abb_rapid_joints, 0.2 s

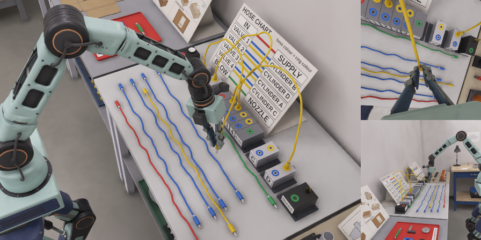R joints 1 31 -10 98 -5 39 -38, 590 -125 127, 20 -18 -96, 51 -82 26, 12. Torso joints 376. Base. Camera 149 -757 1121, 29 58 -76, 90 -44 0
MoveAbsJ [1.0,30.6,-9.9,97.6,-5.0,38.8,-38.0], vmax, fine, tool0;
g_MoveTo 12.3;
Set_torso [376.0];
Set_base [0.0,0.0,0.0];

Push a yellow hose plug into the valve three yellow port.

MoveAbsJ [1.7,28.0,-8.1,102.6,-0.1,30.8,-34.8], vmax, fine, tool0;
g_MoveTo 6.2;
